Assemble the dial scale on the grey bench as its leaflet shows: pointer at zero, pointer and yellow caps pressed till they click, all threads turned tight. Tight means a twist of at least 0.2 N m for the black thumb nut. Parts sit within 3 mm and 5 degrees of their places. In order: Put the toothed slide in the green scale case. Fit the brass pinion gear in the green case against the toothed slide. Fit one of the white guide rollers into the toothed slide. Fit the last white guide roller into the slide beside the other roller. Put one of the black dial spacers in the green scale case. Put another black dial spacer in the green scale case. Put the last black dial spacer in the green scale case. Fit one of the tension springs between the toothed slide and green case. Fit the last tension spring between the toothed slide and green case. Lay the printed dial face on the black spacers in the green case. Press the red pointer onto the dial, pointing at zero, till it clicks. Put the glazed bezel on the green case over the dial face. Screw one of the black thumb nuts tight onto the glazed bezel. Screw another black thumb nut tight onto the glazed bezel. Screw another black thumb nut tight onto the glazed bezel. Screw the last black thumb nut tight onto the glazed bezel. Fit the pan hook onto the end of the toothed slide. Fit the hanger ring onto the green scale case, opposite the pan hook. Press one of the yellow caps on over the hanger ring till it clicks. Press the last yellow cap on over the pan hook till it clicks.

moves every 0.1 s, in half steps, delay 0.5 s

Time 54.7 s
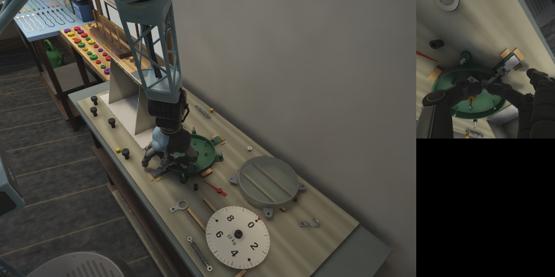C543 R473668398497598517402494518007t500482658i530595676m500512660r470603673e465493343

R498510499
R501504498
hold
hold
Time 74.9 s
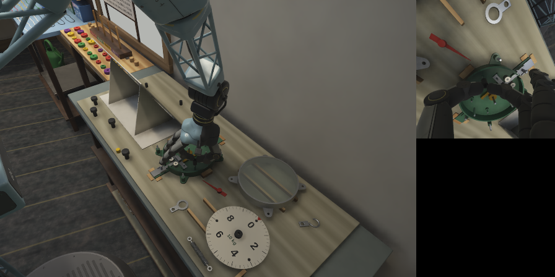C543 R490663395484599502402484510005t500483658i530599675m500512660r470599675e472501332

R501508498
hold
hold
hold
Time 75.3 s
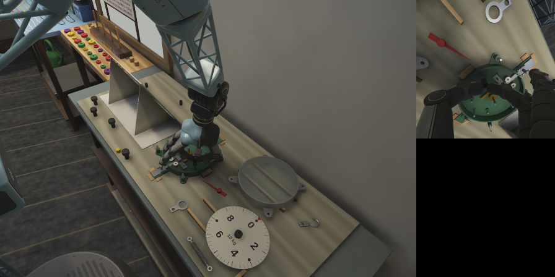C543 R490664395484599502402484510005t500483658i530599675m500512660r470599675e472501332

R498508499
R500516500
R500520500
R500518500
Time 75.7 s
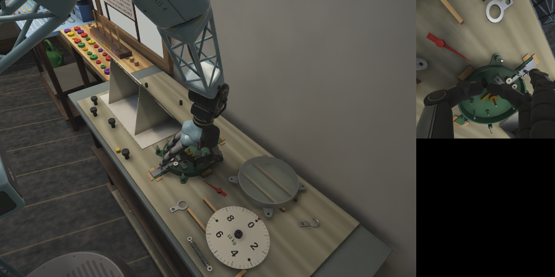C543 R490665395484599502402484510005t500483658i530599675m500512660r470599675e473502333

hold
R500504500
hold
hold
hold
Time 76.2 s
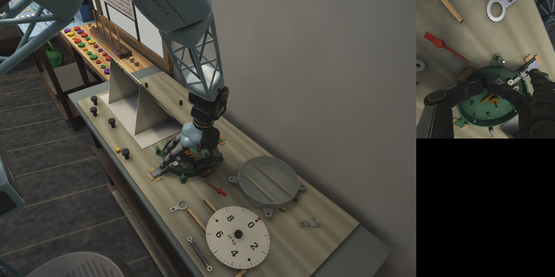C543 R490668395484599502402484510005t500483658i530599675m500512660r470599675e474504334

Rt500503499m500496498
Rt500501500m500499500
Rt500499500m500501500
hold
Rt500498500m500502500
Rt500497500i500511493m500504500r500511493
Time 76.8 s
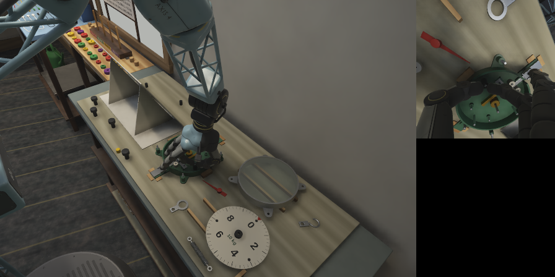C543 R490669395484599502402484510005t500483658i530599675m500512660r470599675e475505334

Rt500498500i500515491r500518488
Ri500515490r500519487
Ri500513490r500515489
Ri500510491r500510492
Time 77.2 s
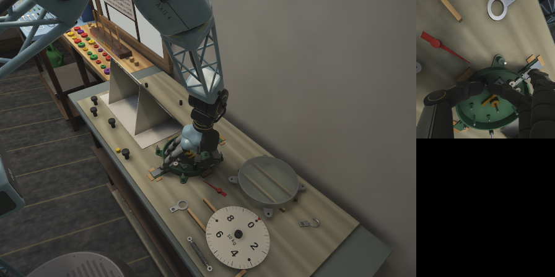C543 R490669395484599502402484510007t500483658i530599675m500513660r470599675e475505334

Ri500512490
hold
hold
R501480503498502499500i500503497r500501499
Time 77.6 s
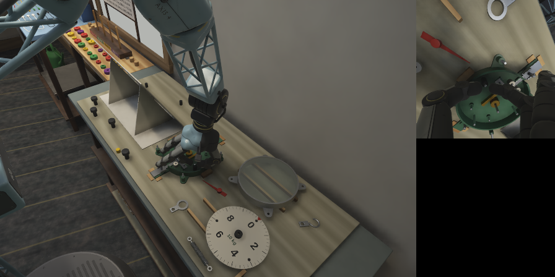C543 R490669395484599502402484510012t500481658i530613666m500517660r470618662e475505334

R502462505498504499500t500499500m500501500
R508448518499516497500t500496500m500504500
R514442534500532496500i500503497
R527430559499552493500
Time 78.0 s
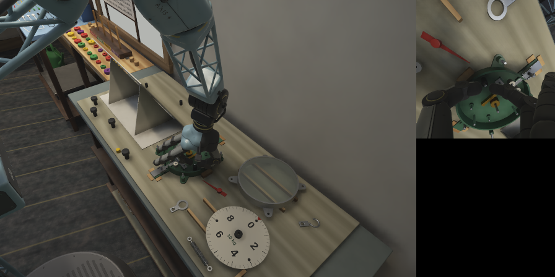C543 R490669395484599502402484510012t500481658i530624658m500517661r470624658e475505334

R534420575498566490500
R536418584495574491500
R530430590494574493500
R503466603496558494500
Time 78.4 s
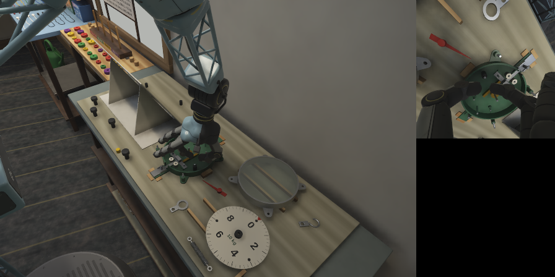C543 R491660399487599503403486522018t500478658i530622660m500519661r470624657e470498335

R471504611499542497500
R454530615500532500500
R455540613500530500500
R454544611500528500500
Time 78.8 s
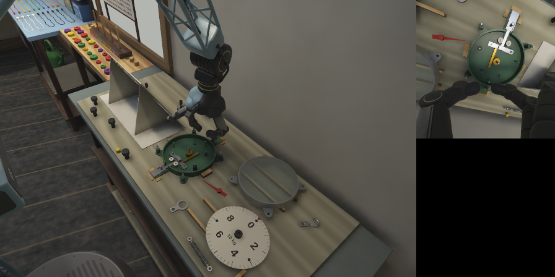C543 R499643416495600504426493567020t500477658i530622659m500521661r470624657e459488349

R453544613501528498500
R453544613501530498500
R453544613501530498500
R454544611501530498500
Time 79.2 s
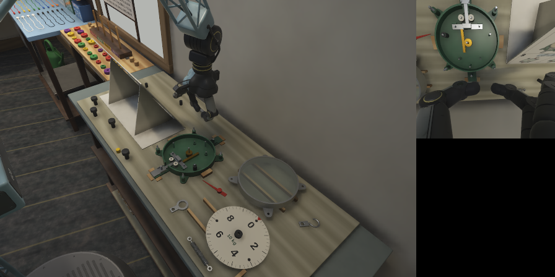C543 R491647439497600504448494585020t500477658i530622659m500521661r470624657e455492370

R455542609503528499500
R459538598503526499500
R469532580501522498500
R478524558501516498500
